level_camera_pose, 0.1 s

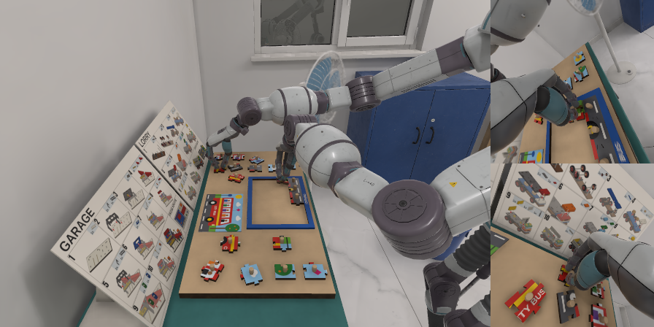R -123 600 1051, -3 100 1, -99 -3 14, 6, tips 22 45 153, 34 70 155, 9 73 154. L 123 593 941, -15 98 -10, 19 -7 -98, 0, tips 21 -47 153, 34 -70 154, 9 -64 154. Base. Camera 1451, -2 50 87, 100 3 0
R469650513497600501401497514006t500500500i500500500m500500500 L531648485485598490519493402000t500500500i500500500m500500500 B500500500

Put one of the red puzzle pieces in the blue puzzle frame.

R469650513496600501401496514000t500504500i500496500m500495500 L531648486485598491519494402000t501497499i499503499m500501500
